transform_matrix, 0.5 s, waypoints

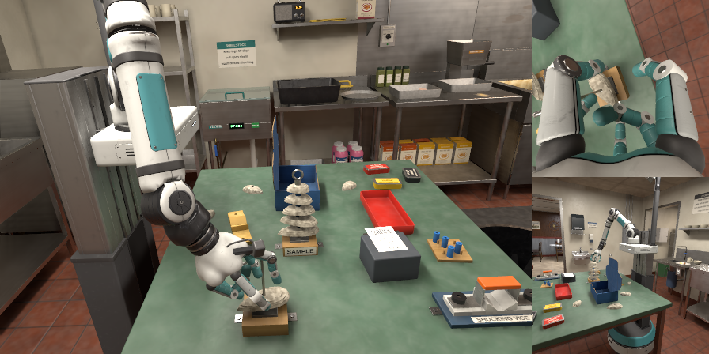R 373 -394 149, 49 12 -86, -84 -19 -51, 59, tips 0 -49 147, 40 -14 147, -13 -17 93, -25 34 147, -47 -15 147. Base. Camera 441 -932 633, -5 91 -41, 100 3 -5
matrix: 0.223 -0.840 0.494 0.373 -0.975 -0.190 0.117 -0.394 -0.004 -0.508 -0.861 0.149; gripper: 0.059; thumb: 0.000 -0.049 0.147; index: 0.040 -0.014 0.147; middle: -0.013 -0.017 0.093; ring: -0.025 0.034 0.147; little: -0.047 -0.015 0.147
base: 0.000 0.000 0.000

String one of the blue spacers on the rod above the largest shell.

matrix: 0.680 -0.582 0.447 0.477 -0.640 -0.768 -0.027 -0.425 0.359 -0.268 -0.894 0.187; gripper: 0.060; thumb: 0.000 -0.050 0.147; little: -0.047 -0.016 0.147
